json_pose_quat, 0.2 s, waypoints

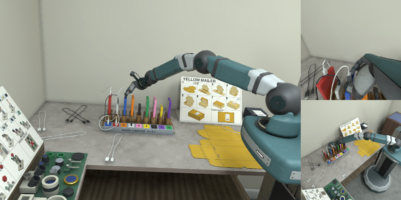R 599 -638 185, 65 -2 -76, -7 -100 -4, 2, tips 19 34 107, 18 57 109, 7 45 63. Base. Camera 563 747 707, -8 -93 -37, -99 5 10
{"arm": {"position": [0.599, -0.638, 0.185], "rotation": [0.006, -0.938, 0.040, -0.344], "gripper": 0.002, "thumb": [0.019, 0.034, 0.107], "index": [0.018, 0.057, 0.109], "middle": [0.007, 0.045, 0.063]}, "base": [0.000, 0.000, 0.000]}

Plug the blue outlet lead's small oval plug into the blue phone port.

{"arm": {"position": [0.596, -0.637, 0.182], "rotation": [0.007, -0.939, 0.040, -0.343], "gripper": 0.000, "thumb": [0.020, 0.056, 0.092], "index": [0.024, 0.036, 0.093], "middle": [0.007, 0.045, 0.064]}}
